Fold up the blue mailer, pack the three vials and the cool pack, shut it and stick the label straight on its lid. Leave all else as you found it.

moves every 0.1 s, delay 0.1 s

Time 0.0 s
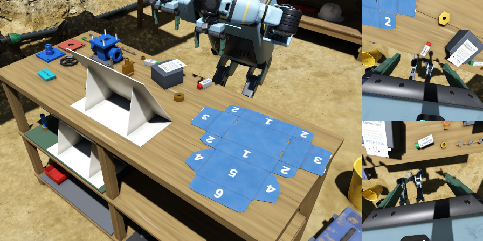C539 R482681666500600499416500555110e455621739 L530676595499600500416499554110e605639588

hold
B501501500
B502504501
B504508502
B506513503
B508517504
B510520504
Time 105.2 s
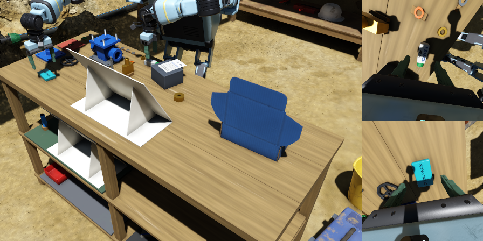C539 R335712621500600501427501432090e367648690 L462712650500600500543500590063e528634618

hold
hold
hold
R499500499 L500500499
L501500499
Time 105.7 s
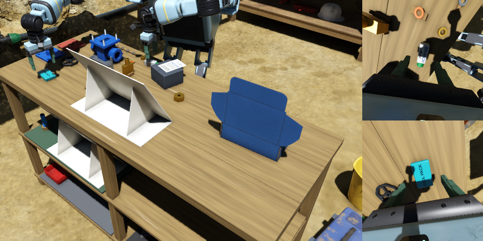C539 R335712621500600500427500432090e367648691 L462712650500600500543500590063e528634618

hold
hold
hold
R499515500500500500493 L500515500500500500492
R499530501500501500488 L500530499500499500488e493514500
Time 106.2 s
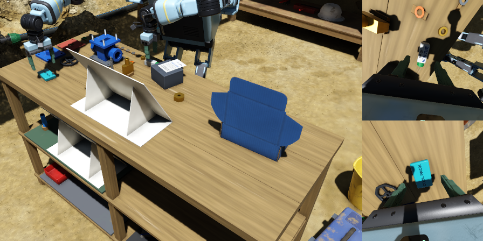C539 R335712621500600500427500432090e367648690 L462713649500600500543500590062e528634618

R499534501 L500533499
R500527500 L499526500
R501514499 L500515501
hold
R500500500
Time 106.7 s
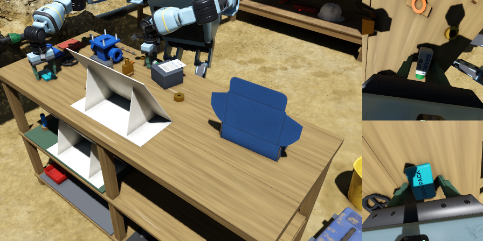C539 R335726621500600500426500433078e368655689 L462726649500600500542500591051e525642618

R499500501500500500474 L500500500500500500474
hold
hold
hold
hold
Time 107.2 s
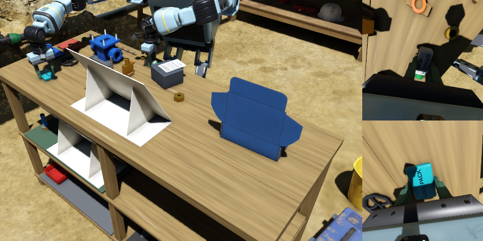C539 R334726621500600500426500433055e368655689 L462726649500600500542500591028e525642618

hold
L500500500500500500496
hold
R501499500
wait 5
R500472500500499500500e498483503 L500475499500497500500
R501446500500498500500e496471506 L500451498500493500500
R509439500500497500500e496470509 L501445495499490500500
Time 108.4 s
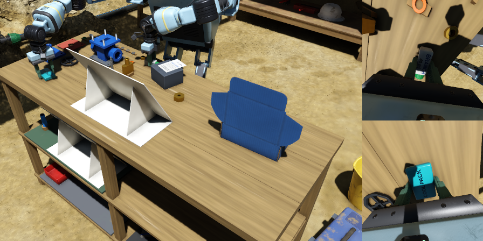C539 R334722621500600500427500432055e367653690 L462722649500600500540500592027e526640618

R520451501501496500500e496475511 L502456490500487499500
R537464500500495500500e494476516 L501471479500481500500
R553477500500494499500 L501485470500474500500
R561483500500493499500 L503494465500470500500
R563483500500492499500 L503497462499469500500e513497497
